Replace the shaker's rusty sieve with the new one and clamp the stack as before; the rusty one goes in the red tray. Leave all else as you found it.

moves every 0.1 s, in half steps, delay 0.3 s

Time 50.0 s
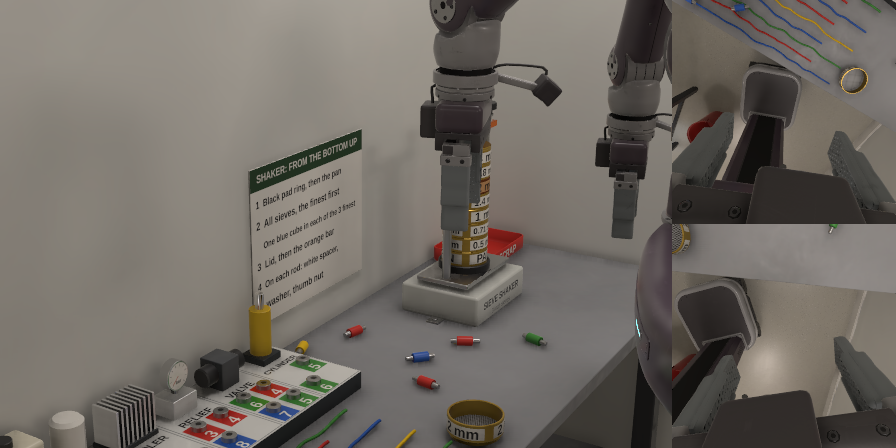C519 R600636627500600500532500595094e607514600 L536600544500600499524501597094e572508497

R420550448500504502500
R420550448500504502500
R420548448500504502500
R422548446500506502500e427546476 Le500498500
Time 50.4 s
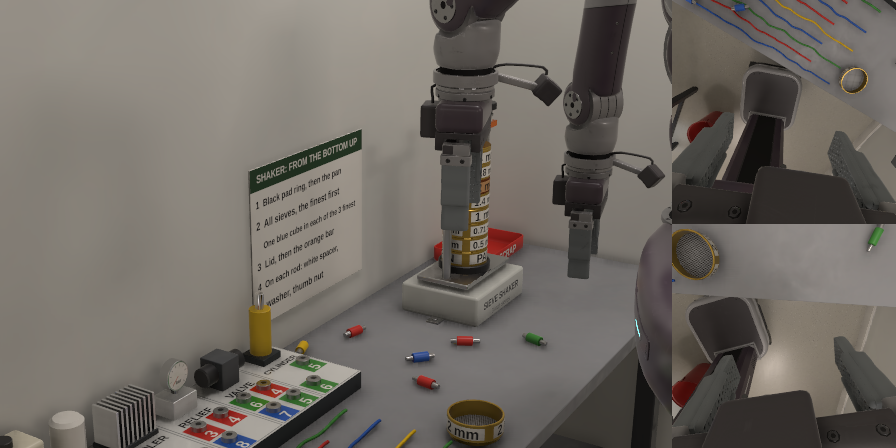C519 R583647616501600500535500594094e592520602 L536600544500600499524501597094e572508497

R420548448e437550460 Le500498502
R420546448500504500500e441552453 Le500498500
R418546449500504500500e445552450 Le498500500
R420546448500504500500e443552453
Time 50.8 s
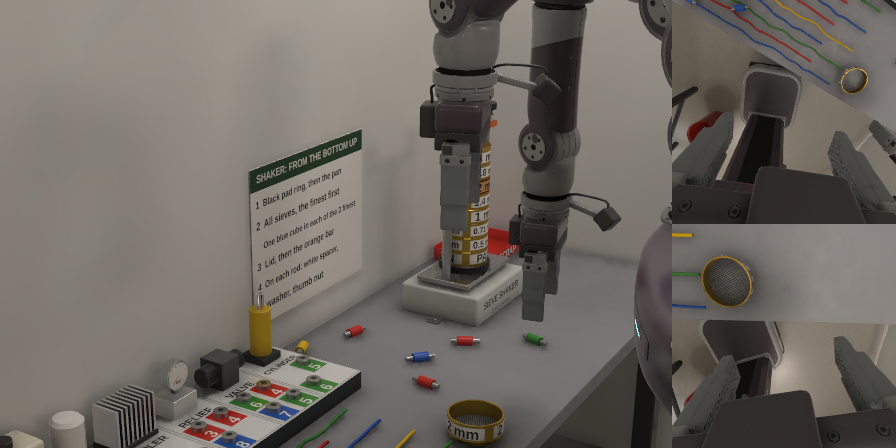C519 R567658606500600500538500593094e576530599 L536600544500600499524501597094e572508497

R432550455500504502500
R448552466
R468546479
R486534490
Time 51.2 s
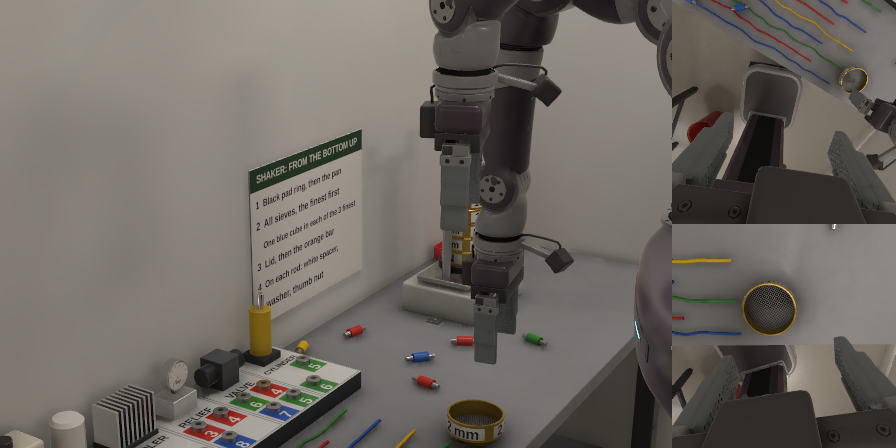C519 R552669596501600500541500591094e564542590 L536600544500600499524501597094e572508497

R497520496e497522496 Le500498500
hold
hold
hold
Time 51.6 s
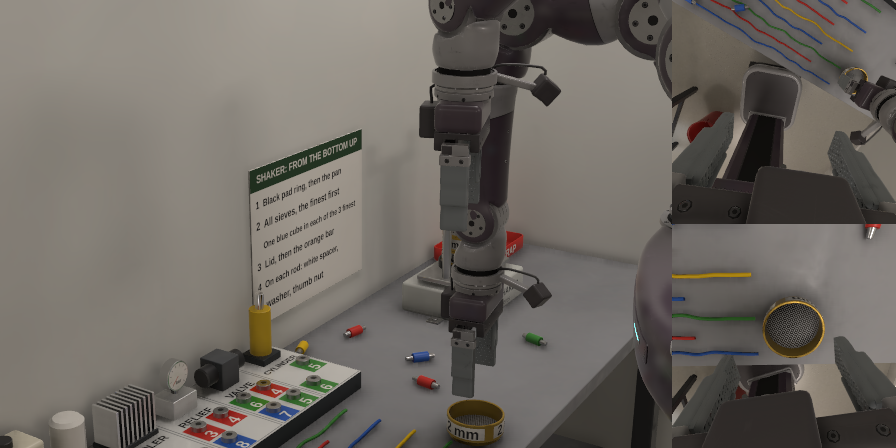C519 R549676594500600500541500591094e559549589 L536600544500600499524501597094e572508496

hold
hold
hold
R502496498
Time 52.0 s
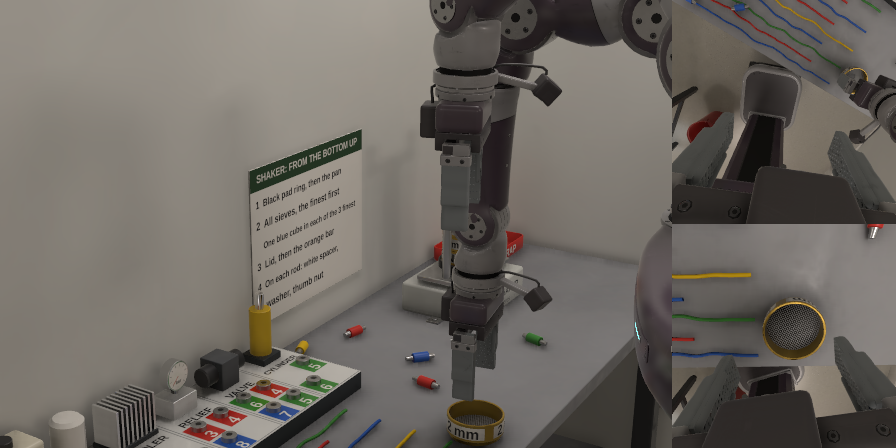C519 R549676594500600500541500591094e559549588 L536600544500600499524501597094e572508497

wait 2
R502500498
R502508502
R503522506
R506544511e504546510 Le500498500
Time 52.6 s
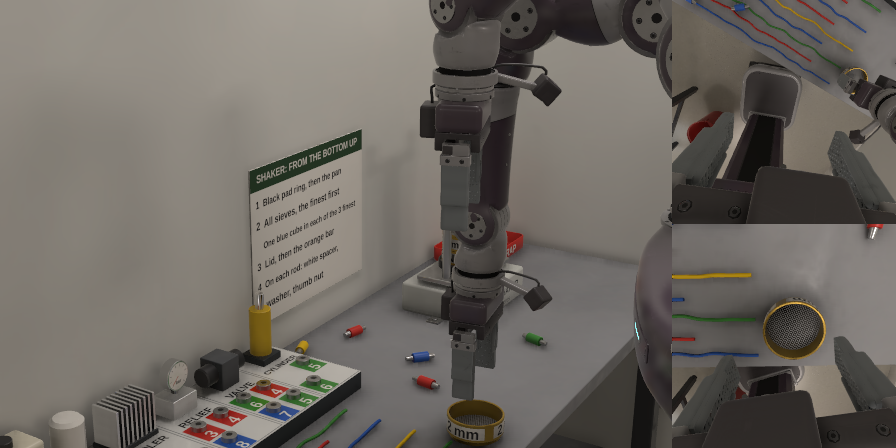C519 R549675594500600500541500591094e559549588 L536600544500600499524501597094e572508497

R506560513e508562511 Le500496500
R508560511e507562507 Le498496502
R505552505e505554503 Le499498504
R502538500e504540499 Le498500502
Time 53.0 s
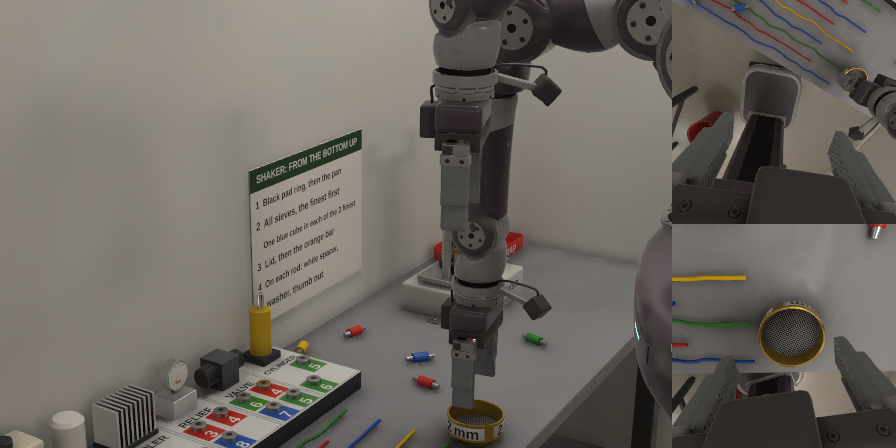C519 R549684597500600500541500591094e560558590 L536600544500600499524501597094e572508497

R502524498e502528500
R502512498e502514498 Le502502498
hold
hold
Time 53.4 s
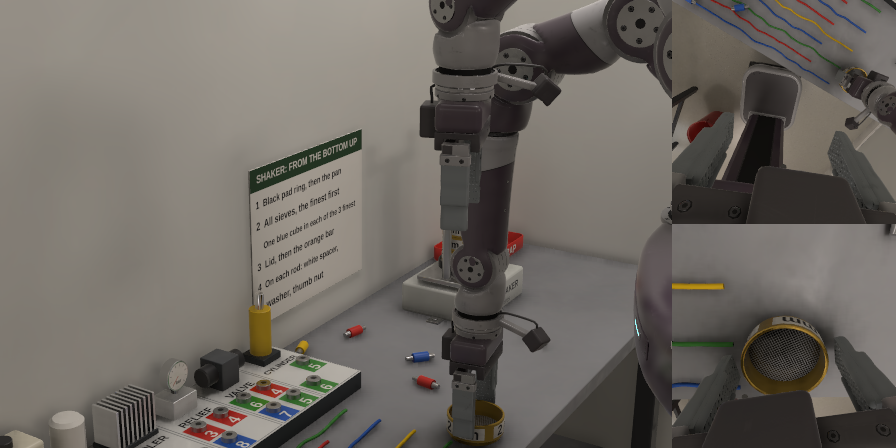C519 R550693597500600500541500591094e560567591 L536600544500600499524501597094e572508497

hold
R502498500500502500478
hold
hold
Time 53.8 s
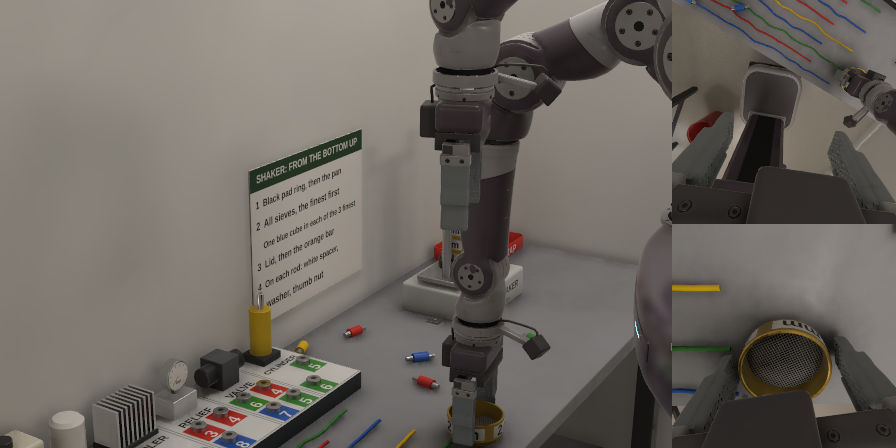C519 R550694597500600500541500591094e560568591 L536600544500600499524501597094e572508497

hold
R502494498
R502486498500500500490
R500478498
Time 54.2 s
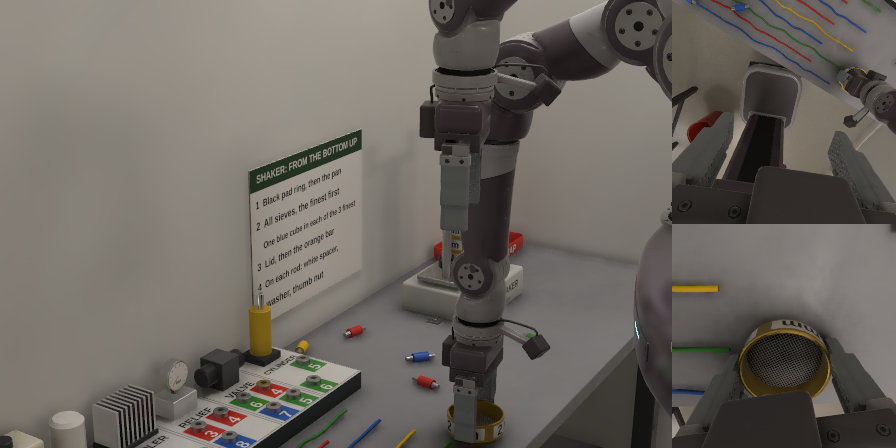C519 R550694598500600500541500591078e561568591 L536600544500600499524501597094e572508497

R500468498
R502468498
R502474498
R502482498
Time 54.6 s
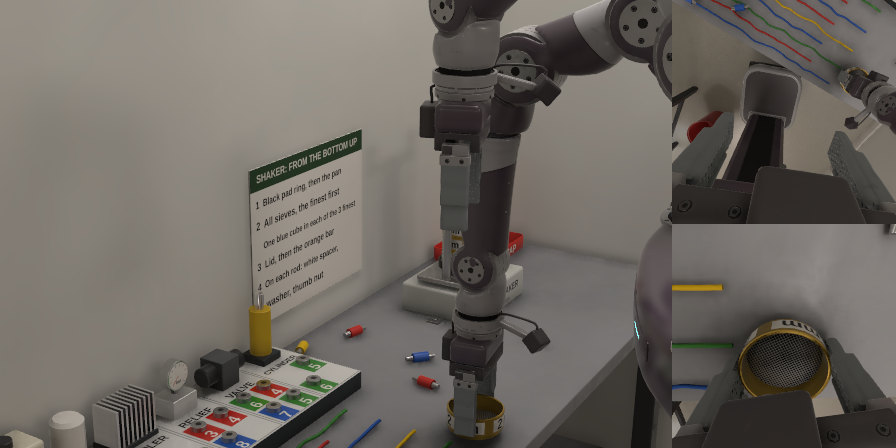C519 R550689598500600500541500591078e561564590 L536600544501600499524501597094e572508497

hold
hold
hold
hold
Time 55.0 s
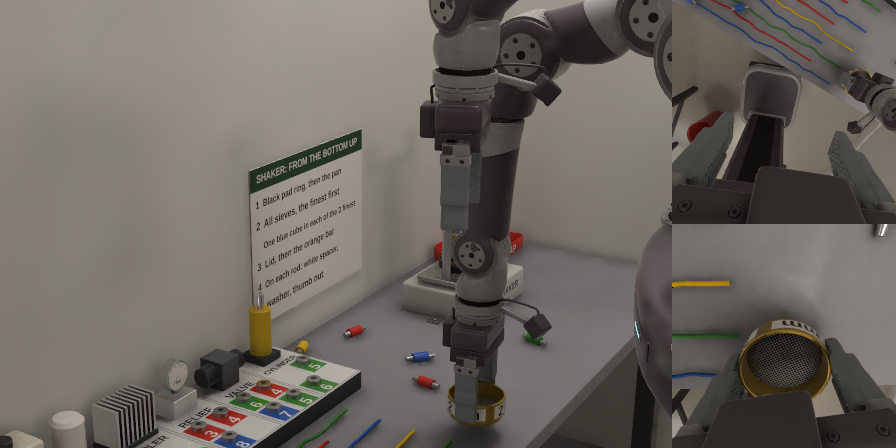C519 R550686597500600500541500591078e562560590 L536600544500600499524501597094e572508497

hold
R502488498e500492500 L502490498e500492500
R500474498e500476500 L502474498e500476500
R500458500e500460500 L502458498e500462500
R502446500e502450500 L502448498e502456498
R502448498e502450498 L502448498e502456498
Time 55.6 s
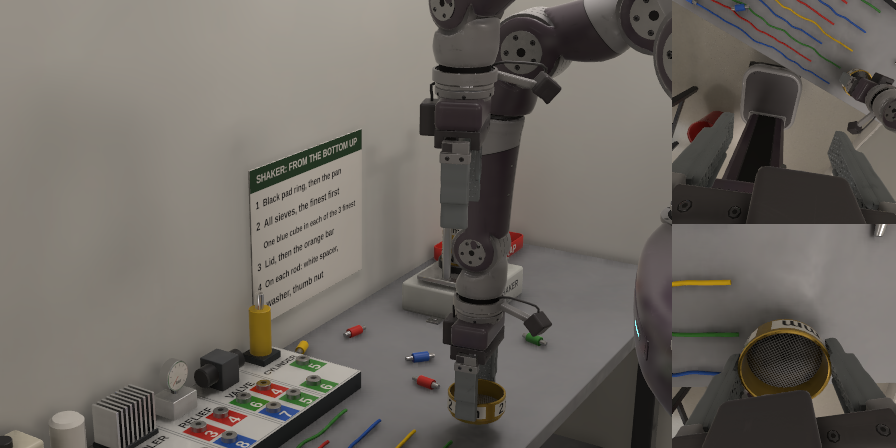C519 R550683597500600500541500591078e562558590 L536597544500600499524501597094e572506497

R502452498e500456498 L502452498e500458498
R502456498e498458500 L501456496e500458500
R500456498e498458500 L501458496e498458500
R502458498e500460500 L502458498e498458500
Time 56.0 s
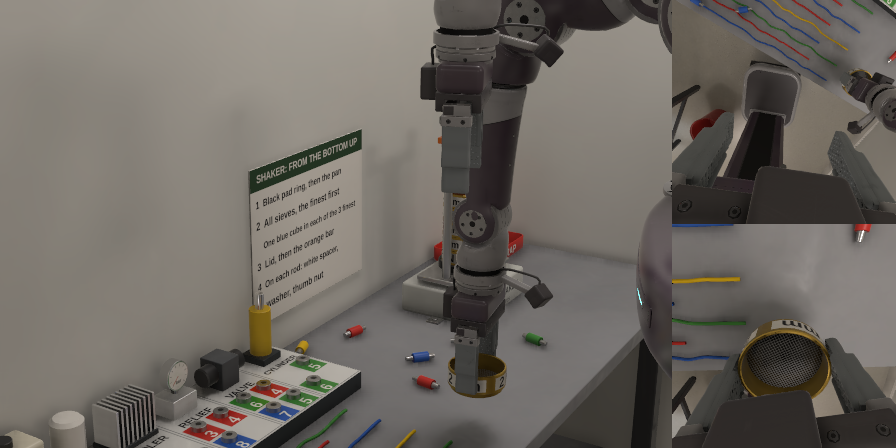C519 R550674597500600500541500591078e563548590 L536587544500600499524501597094e572496496

R502464498e498466500 L502464498e497460505
R502478498e496480501 L502478498e497470505
hold
hold
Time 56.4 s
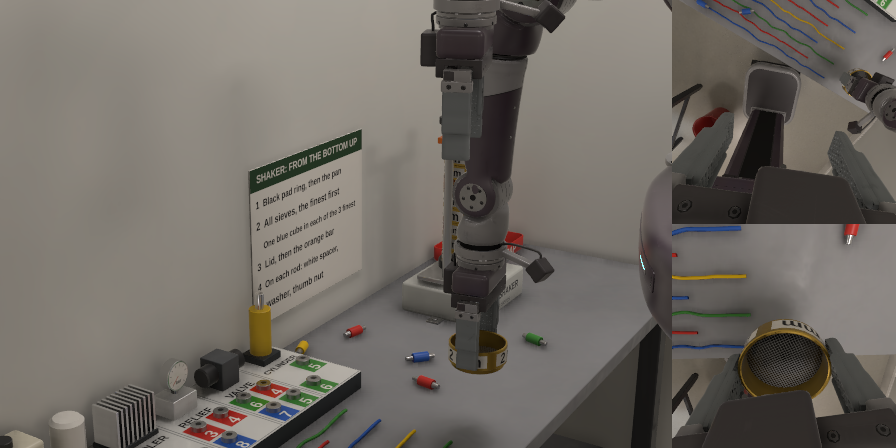C519 R550665597500600500541500591078e562540590 L536579544501600499524501597094e572487496

hold
hold
L503498495500500500460
R501494496 L501500494500506500500
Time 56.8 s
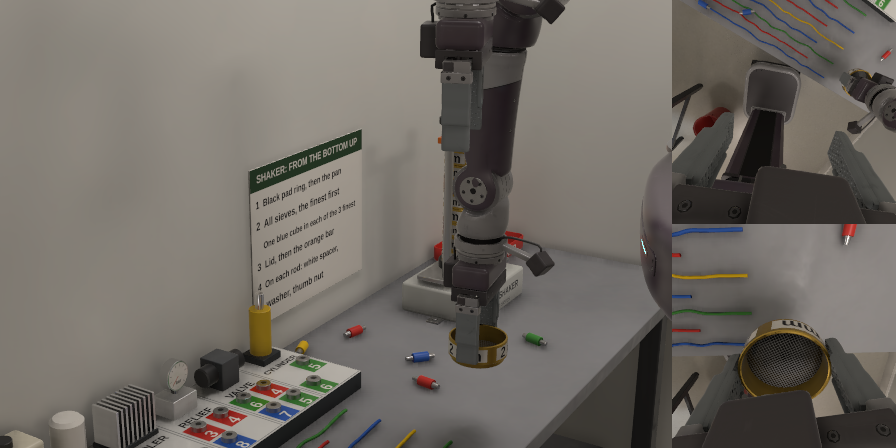C519 R550665597500600500541500591078e562539590 L536578544500600499524501597094e572486497

R501492494 L497500492500514500500
R501490492 L489502486500528500500
R501490492 L482506479500540500500
R500490490 L477508473500552500500
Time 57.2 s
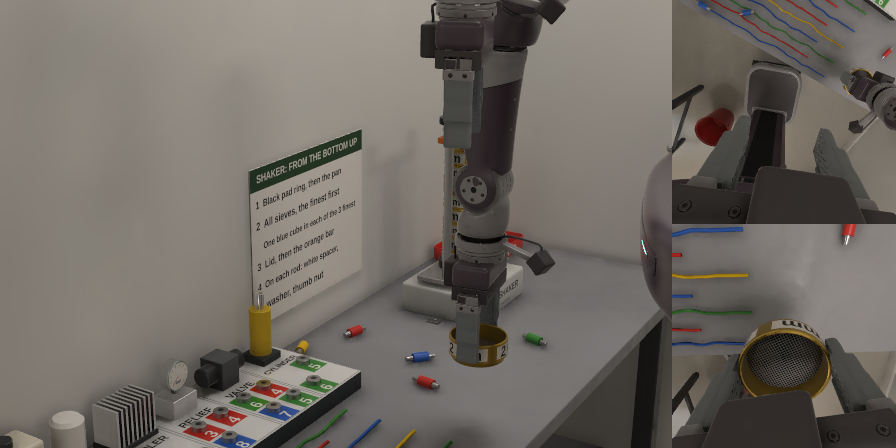C519 R550664597500600500541500591078e562538590 L535578544501600499531501595054e572486497

R499492484 L475510472500562502500
R500492478 L470510468500572502500
R500492474 L468512467500580502500
R499494470 L466512467500586502500
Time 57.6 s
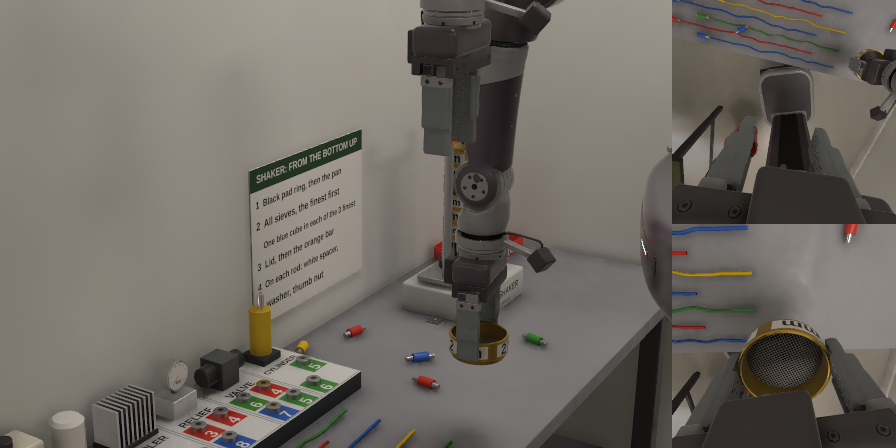C519 R549663594500600500541500591078e562537588 L530581538500600499566500575054e570486495

R499494470 L464514467500588500500
R499494468 L464514469500588500500
R496494464500498500500 L467514471500588502500
R497496460 L467512471500588502500
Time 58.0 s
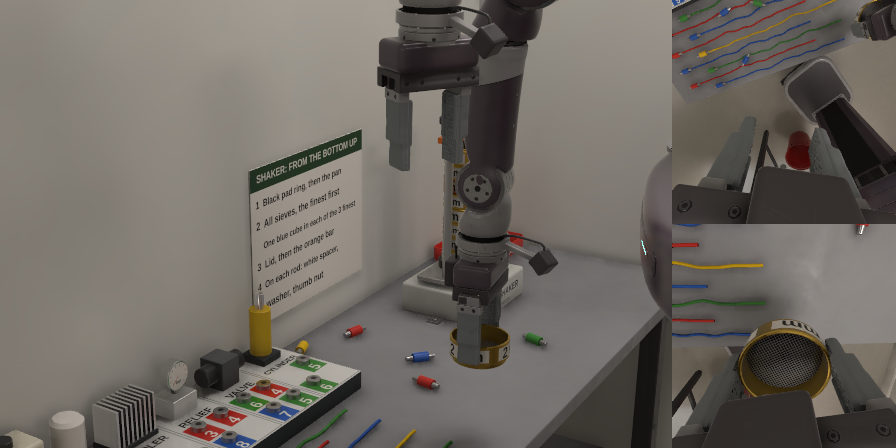C519 R549662589500600500541500591078e561536584 L522584532501600500598499521054e566487494

R499496460e500500465 L467512471498588502500e486504498
R499496460e504500465 L467514475498588502500
R498496462 L468514477500588502500
R498498466 L468514479500588502500
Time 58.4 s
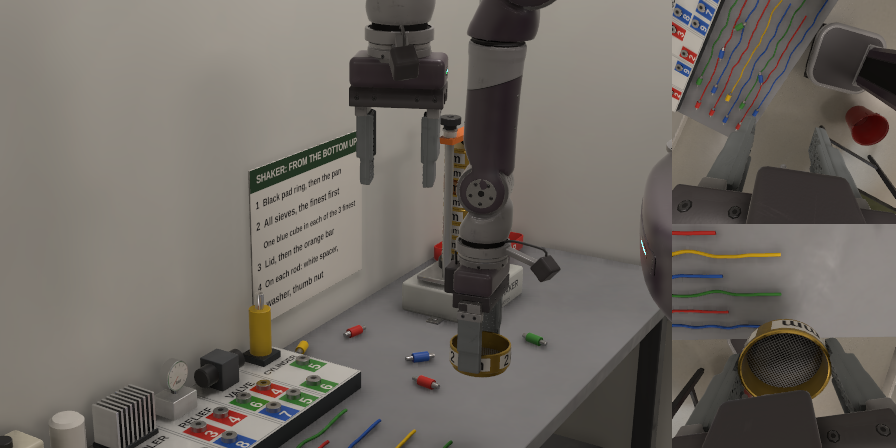C519 R548661582500600500541500591078e560535578 L516587527501600500594499466054e561489493

R499498468 L468512481500588502500
R499498470 L471512483500586502500
R499498472 L473512482498584502500
R500498476 L473510486498576502500
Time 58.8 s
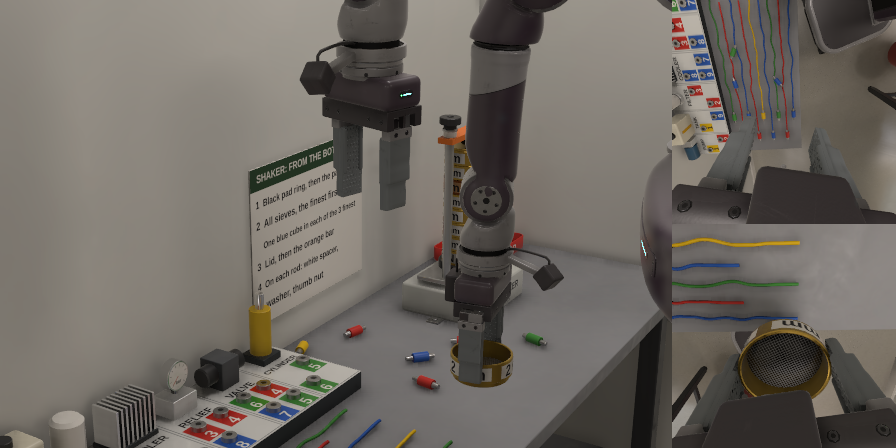C519 R548661574500600500541500591078e560535571 L508590522501600500547500412054e556491493

R501498480 L478510489500568502500
R500498486 L482510491500558502500
R500498490 L485506492500548502500
R500498490 L491504495500534500500
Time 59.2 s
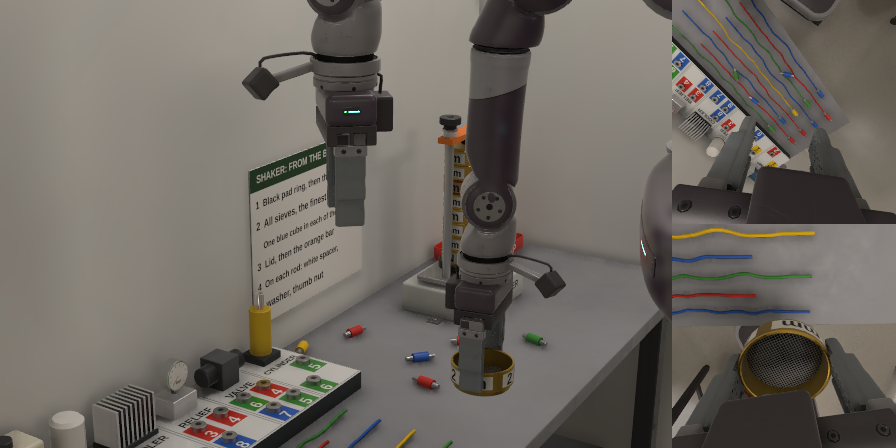C519 R547661569500600500541500591078e559535567 L503593520500600500501500400054e552494493

R502498489 L495502497500520500500
hold
L502498498500502500500
hold
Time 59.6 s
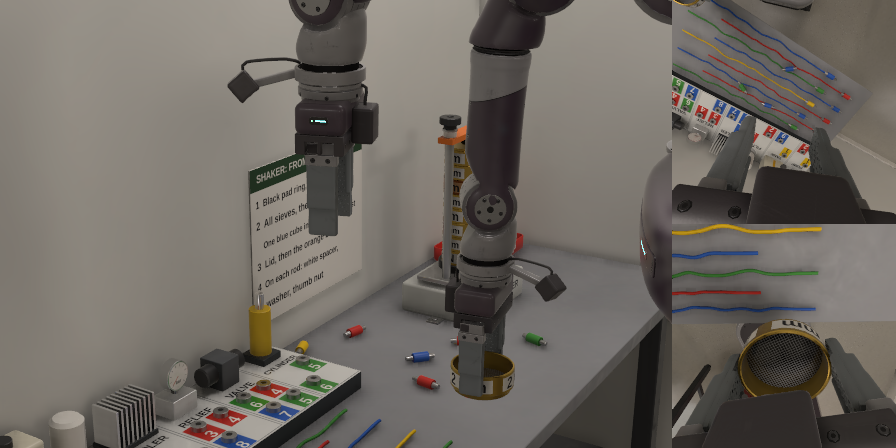C519 R547661567500600500541500591078e559535566 L500594519500600500474500404054e550495493

hold
hold
L502498500
L504496499
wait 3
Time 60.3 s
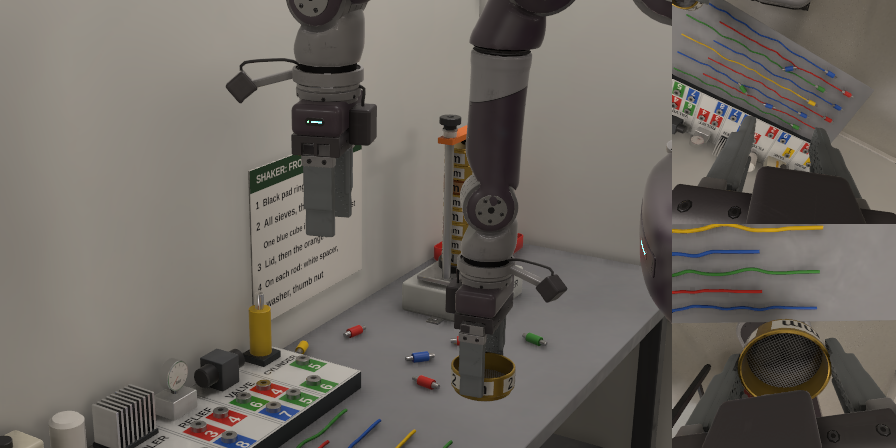C519 R547661567500600500541500591078e559535565 L500594519501600500473500404054e549495493

B500498500
B501494498
B502487496
B503479493
B504471491
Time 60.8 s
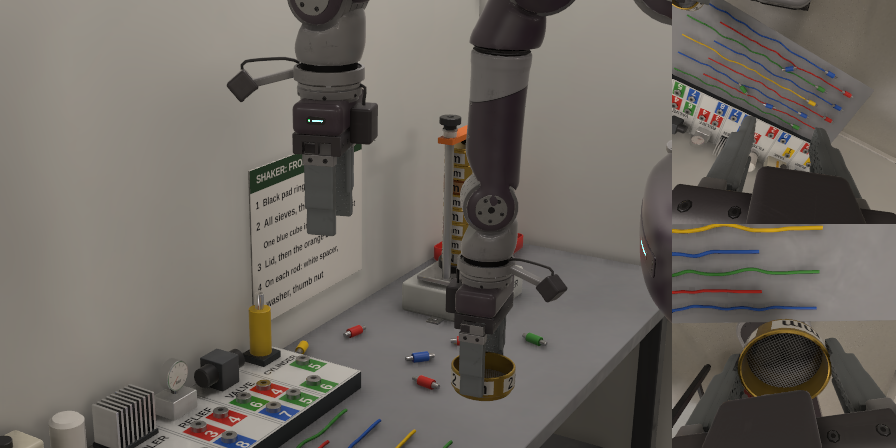C519 R547661568500600500541500591078e559535567 L500594520501600501473501404054e550495494

B505464489
B506458488
B507452486
B507447484
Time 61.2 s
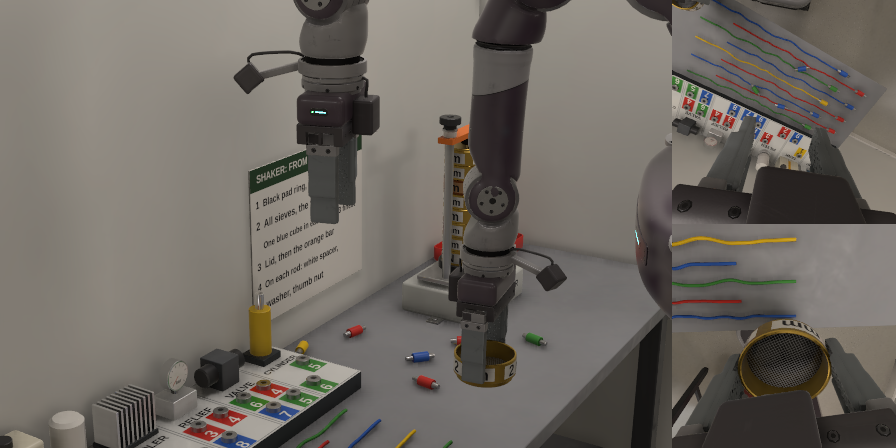C519 R550661584500600500544500590078e562535580 L502594537501600500470501405054e550495507

B507442482
R502498502 B508437481
B509434480
L505498503 B509431479
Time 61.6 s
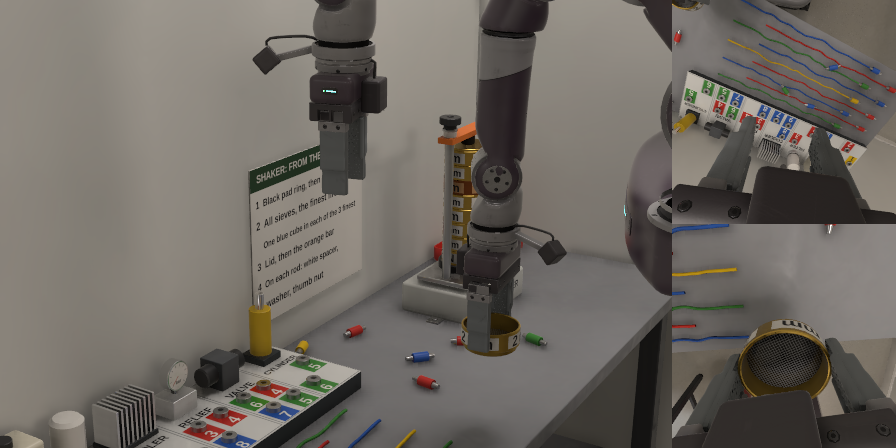C519 R557661610500600500548500588078e568535604 L506594565501600501466501406054e553495532

B509429478
B509427478
B509427478
B509427478
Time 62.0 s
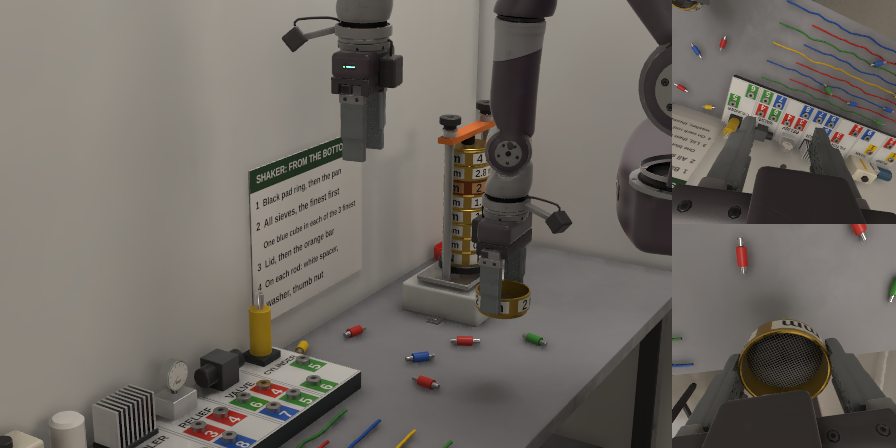C519 R565661639500600500553500585078e577535636 L512594597501600500461501408054e558495565

B509428478
B509430478
B509432479
B509435480
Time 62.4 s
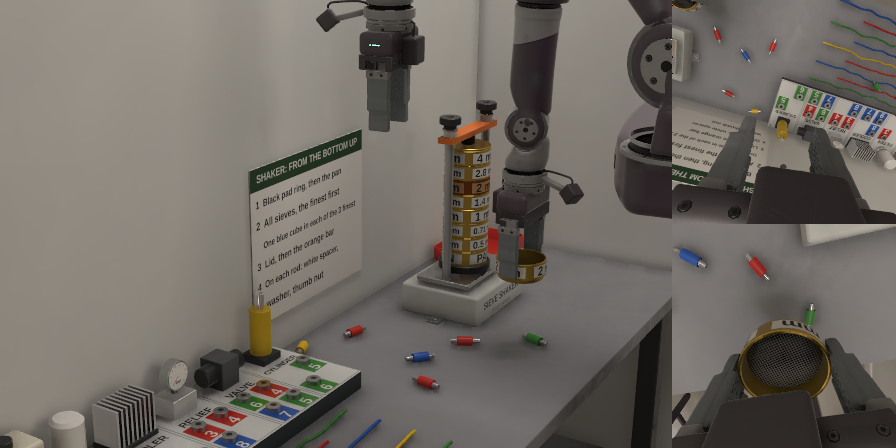C519 R578661673500600500558500581078e590535669 L523594635501600500455500411054e566495600

B508439482
B507444483
B507449485
B506455486
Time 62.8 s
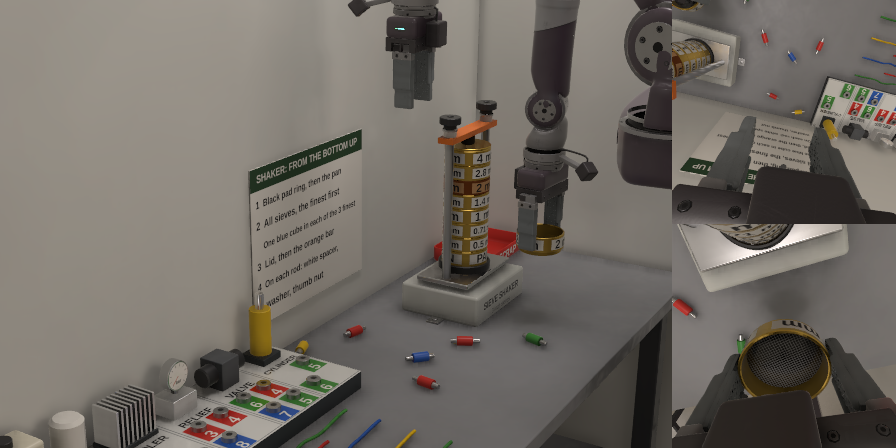C519 R593661707500600500563500577078e602535699 L535594672501600500449500414054e575495631

R499498496502500500500 B505462488
B504468490
B504475492
B503482495
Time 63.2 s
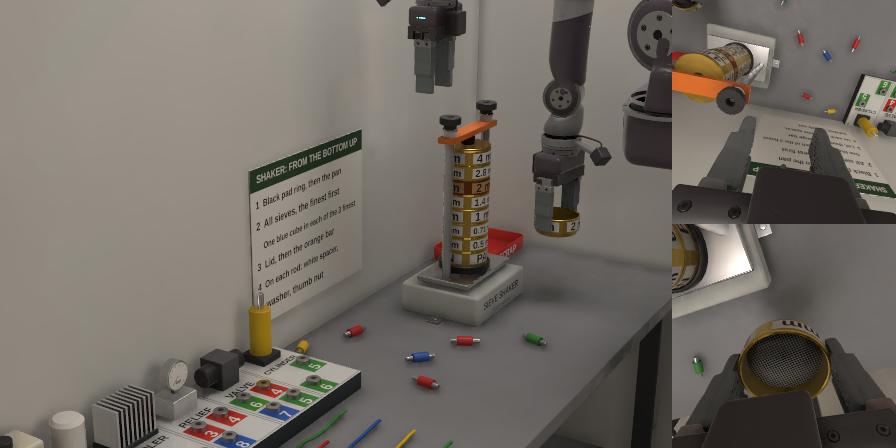C519 R602661724500600500566500575078e613535719 L543594692501600500446500416054e582495652

B502489497
hold
hold
hold
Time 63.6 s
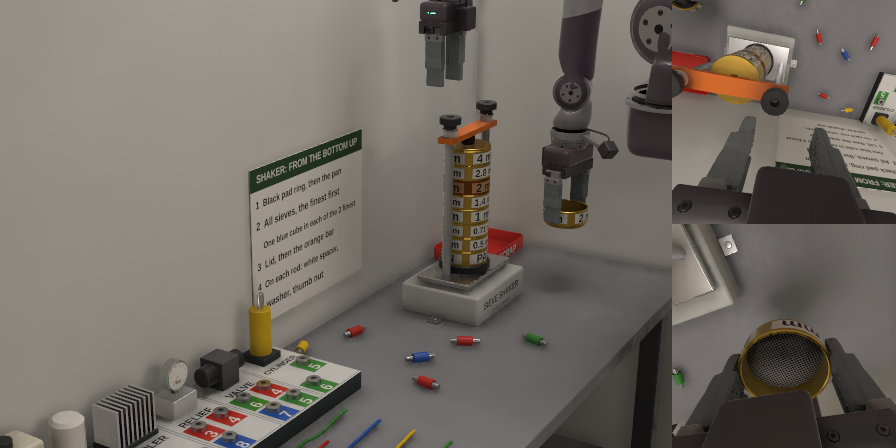C519 R606661733500600500567500574078e617535727 L547594702501600500444500417054e585495661

hold
hold
hold
R501504492
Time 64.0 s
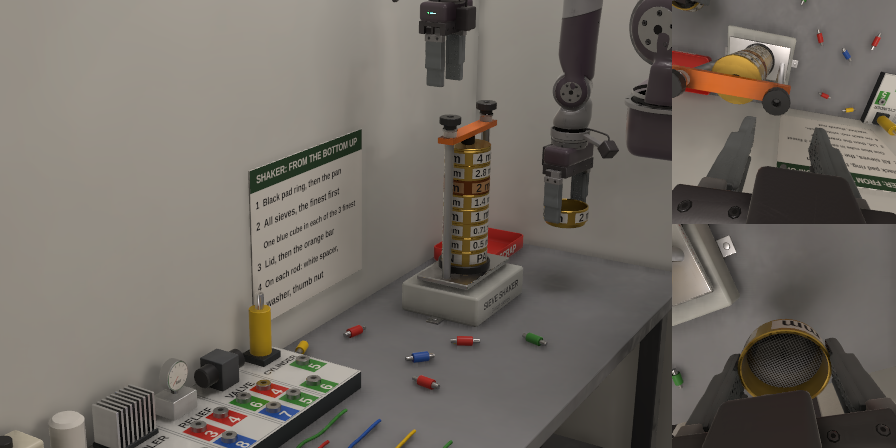C519 R606661732500600500567500574078e617535727 L547594701501600500444501417054e585495661

R498510476
R493520457500500500500
R490530439
R487540421
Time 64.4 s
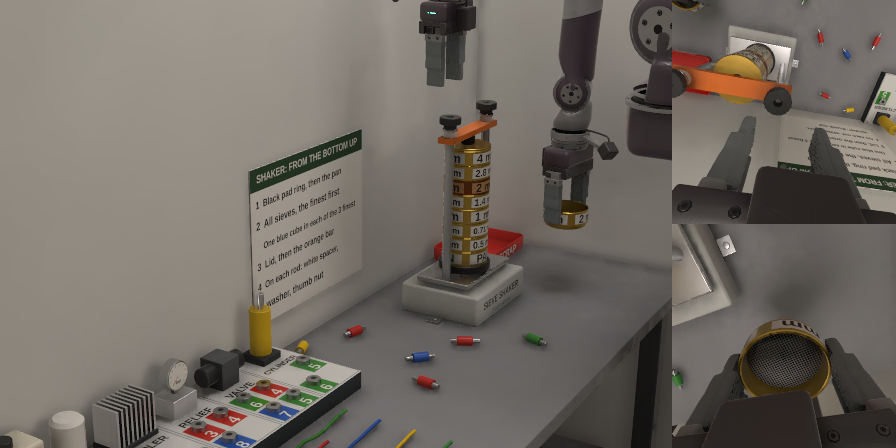C519 R606663730500600500567499574078e617536725 L547594701501600500444500417054e585495661

R485546409500502502500e478548431 Le496502501
R484550405e491554424 Le498500500
R485552407e504558428 Le498500500
R489556423498500500500e500562441 Le498500500
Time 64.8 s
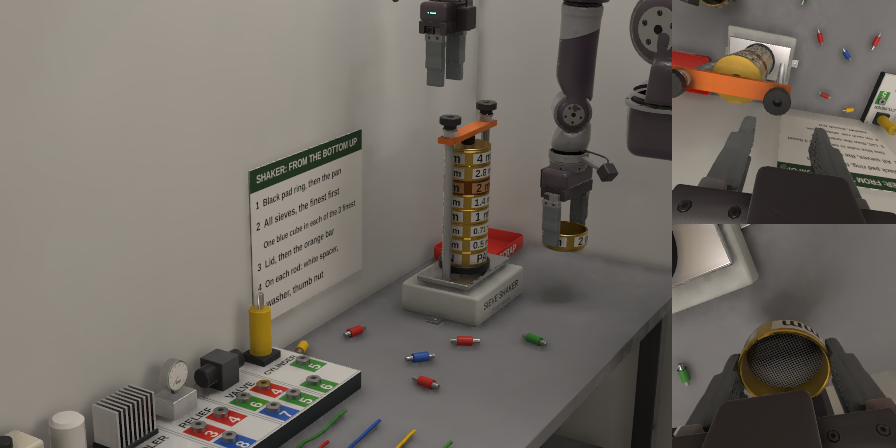C519 R602671716501600500568499573078e614544713 L547594701501600500444500417054e585495661

R492560442
R494560464
R497556482
R501542494
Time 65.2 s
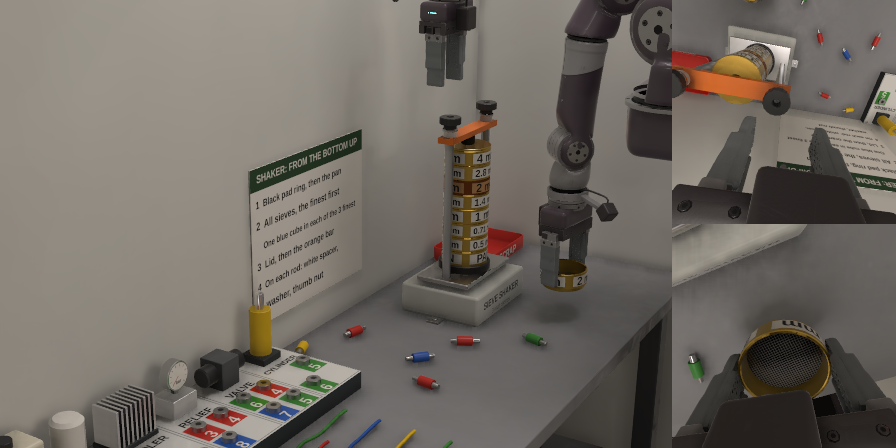C519 R599685699501600500568499573078e614557701 L547594701501600500444500417054e585495661

R502528498
R500518498
R502514500
R502508500
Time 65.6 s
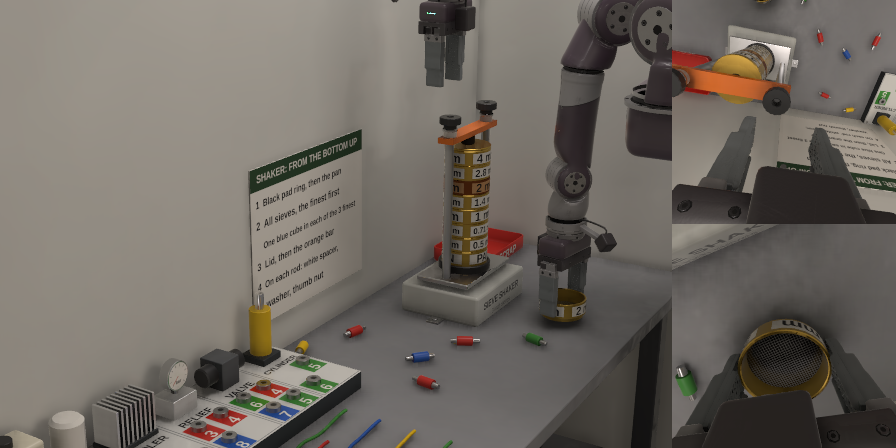C519 R599693698501600500568500573078e613567699 L547594701501600500444500417054e585495661

hold
hold
R500498500
hold
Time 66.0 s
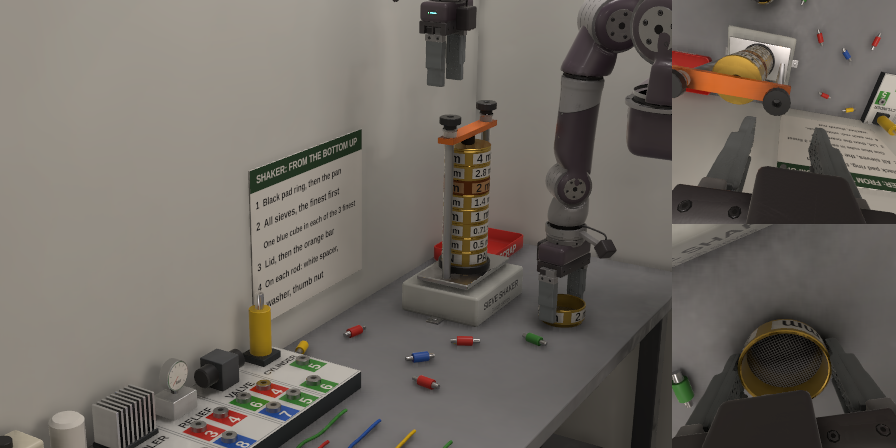C519 R599694697501600500568500573078e612568699 L547594701501600500444500417054e585495661

hold
hold
R504498499500500500516
hold
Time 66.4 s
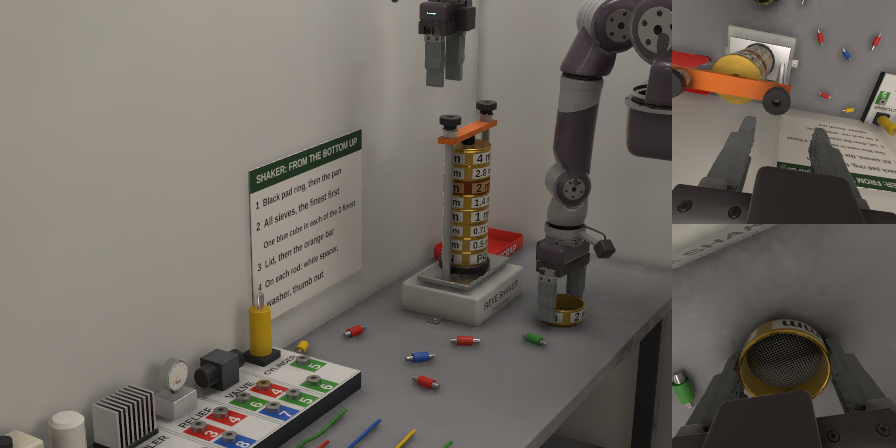C519 R599694698500600500568500573078e612568699 L546594701501600500444501417054e585495661

hold
hold
R500500500
hold
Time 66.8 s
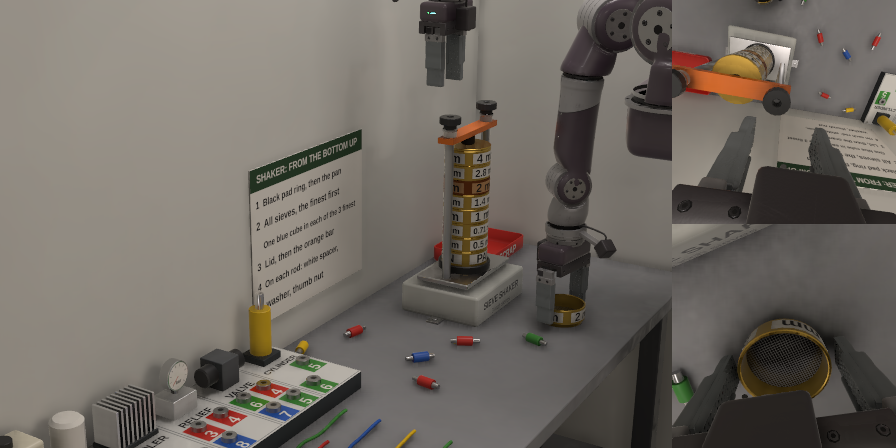C519 R599694698501600500568500573094e612568699 L547594701501600500444501417054e585495661

R502498500
R502492500
R502486500
R502466500500502502500
R502442500
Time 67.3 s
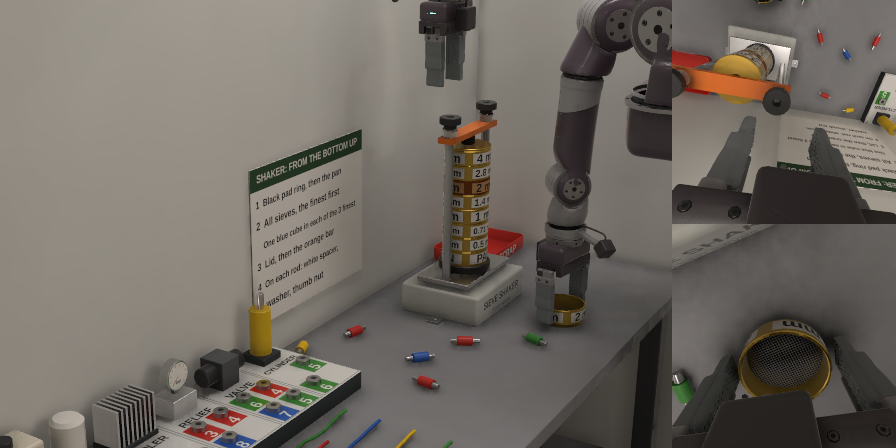C519 R599694698501600500568500573094e612568699 L547594701501600500444501417054e585495661

R501420504500504500500
R500408510500506498500
R496398515500508500500
R497394517502510500500
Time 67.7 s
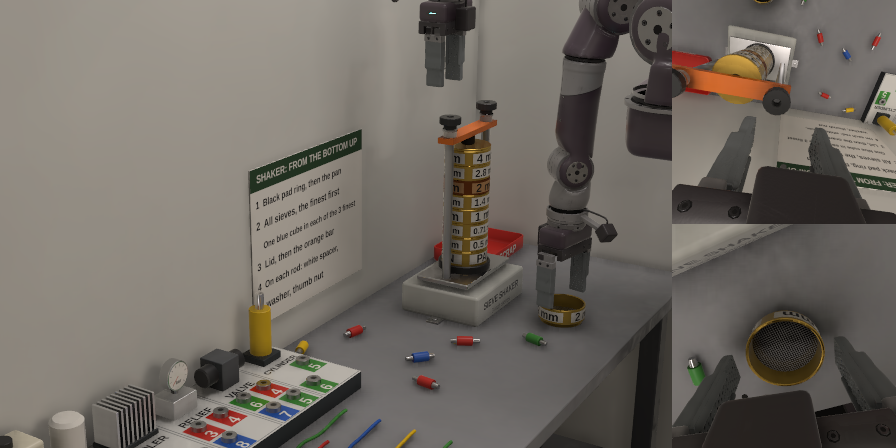C519 R599683698500600500569500572094e613557699 L547594701501600500444501417054e585495661

R497392517502512498500
R497392517500512498460
R497392517500512498500
R497392517500512498500
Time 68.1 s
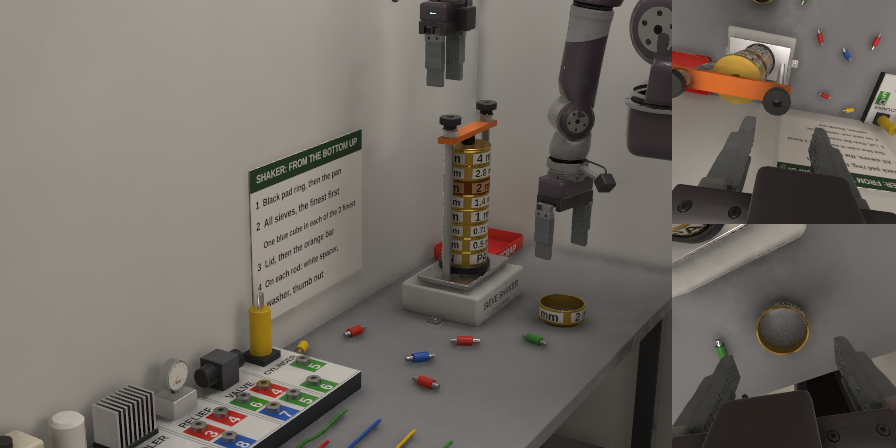C519 R598661701499600500574501567094e618536702 L547594701501600500444501417054e585495661

R497392517502510498500e557424511
R496392515502510498500e554426509 Le500500500
R497390517502512498500e540422510 Le500500498
R497390517500512498500e530418509 Le500502500
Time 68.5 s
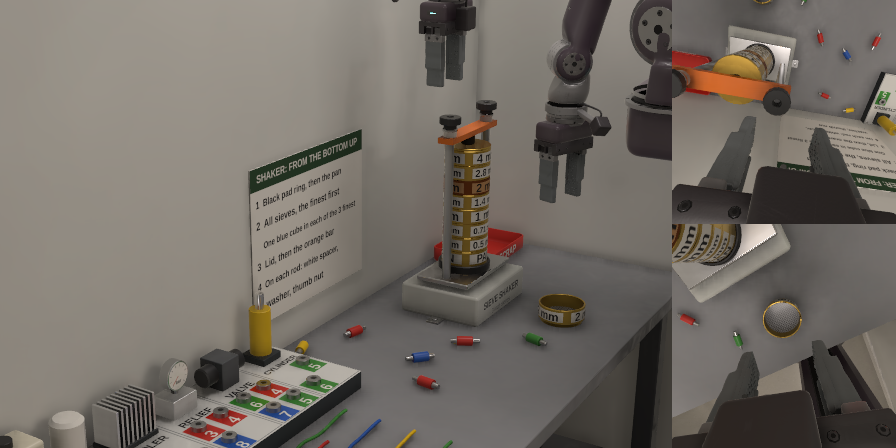C519 R597638705499600500580501561054e628518705 L547594701501600500444501417054e585495661

R493392519500512498500e530422509 Le500502498
R492396526500512498500e528430512 Le502502500
R487408545502512498500e523444516 Le502502500
R481424566502514498500e516466522
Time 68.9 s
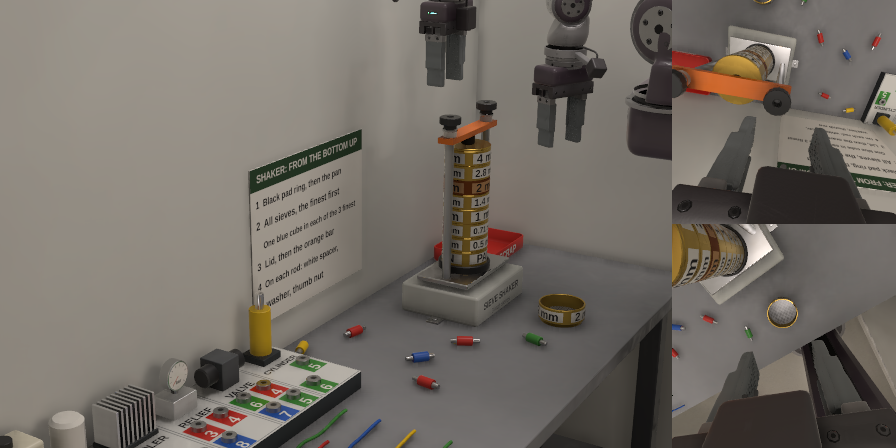C519 R595612709499600499585501553054e637501707 L547594701501600500444501417054e585495661

R473446584502514498500e501488530
R467470595500512500500e482502536
R452486587502512500500e462514537
R433492570502512500500e447524533
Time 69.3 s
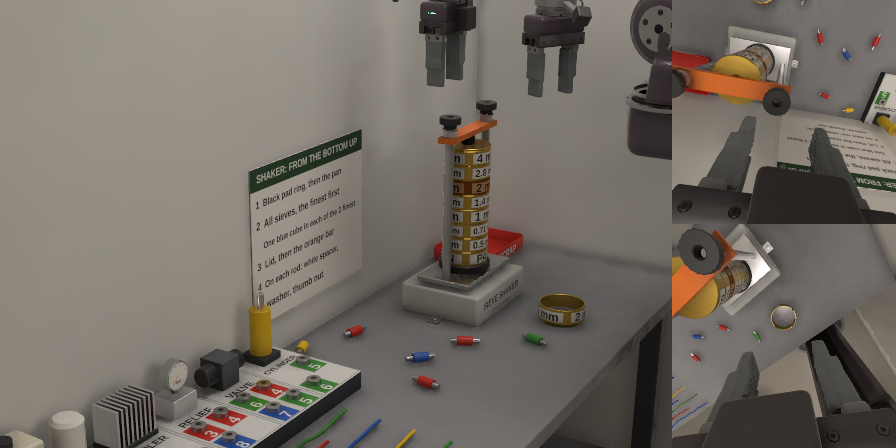C519 R590598724500600499590500545054e640494712 L547594701501600500444501417054e585495661

R422494533e444528519
R424494494502504500500e450524504
R443494477e463518494
R464494478e475510494
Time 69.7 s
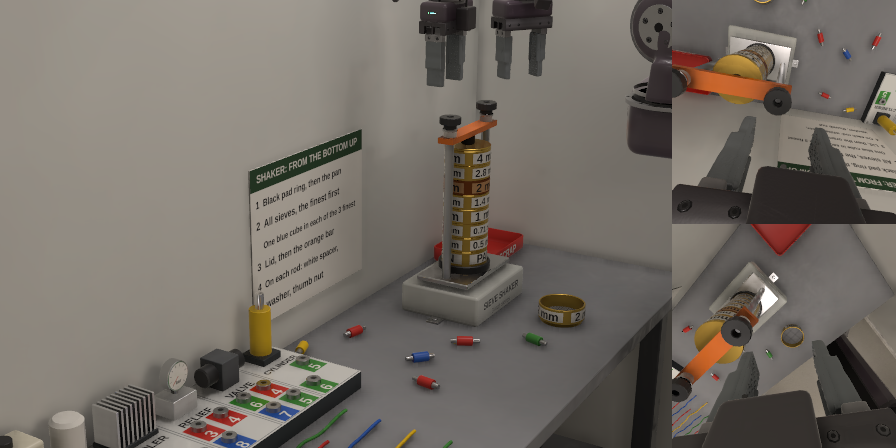C519 R576597735501600499592500539054e631498718 L546594701501600500444500417054e585495661

R484498487
R495498495
hold
hold
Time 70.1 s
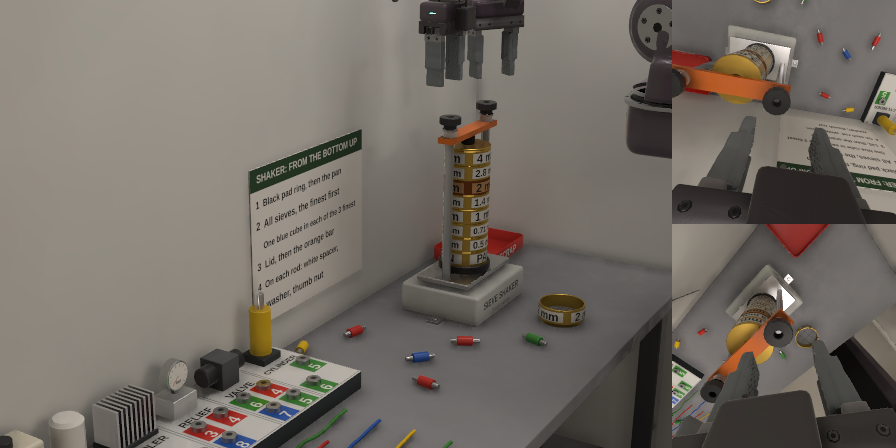C519 R569596732501600500593499538054e625500717 L547594701501600500444501417054e585495661

hold
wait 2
R504498499
hold
hold
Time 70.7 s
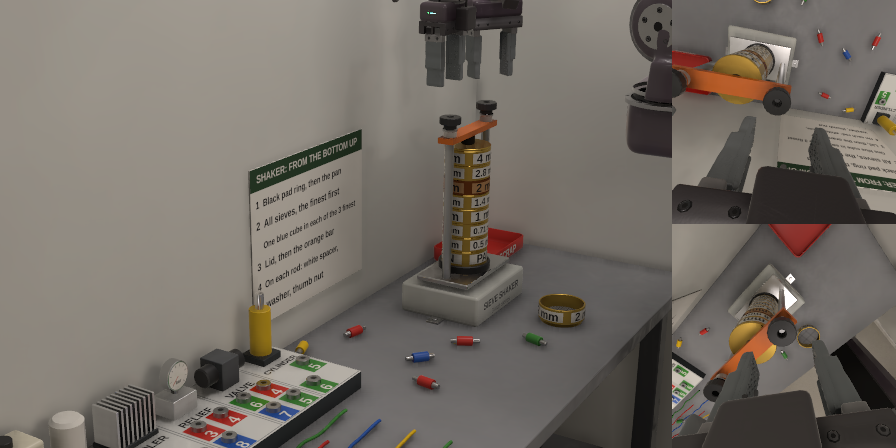C519 R569597732501600500593500538054e625500717 L547594701501600500444500417054e585495661

hold
R500508500 L504506499
R500522502 L506516499
R499538504 L510532500500502500500
R495548507500500502500 L513546504
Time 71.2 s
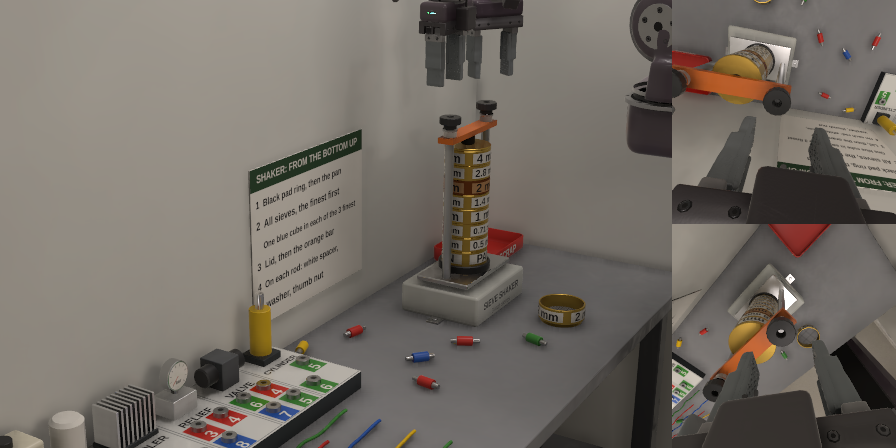C519 R569598732501600500593499538054e625501717 L547595701501600500444500417054e585495661

R497548505 L513550504500502502500
R500540502 L512548502500502502500
R504532499 L510540498
R504524497 L506534497
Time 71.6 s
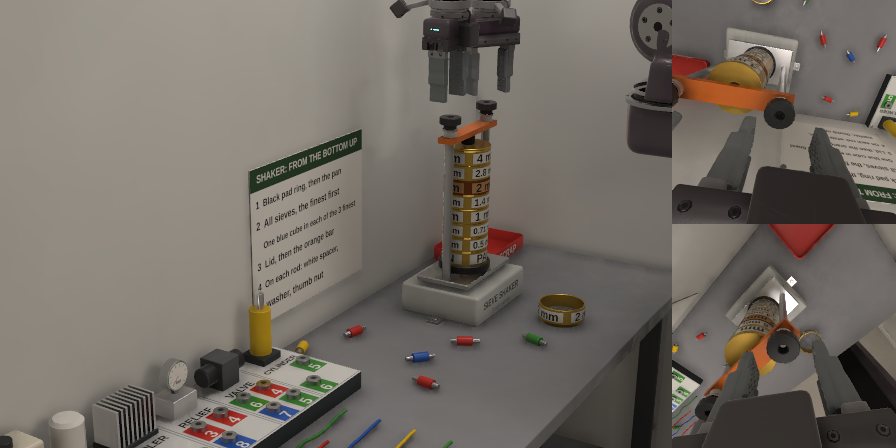C519 R568608733500600500593500538054e620505719 L549605702500600500443500418054e583498665

R502512498 L502526498
L500518500
L502510500
hold
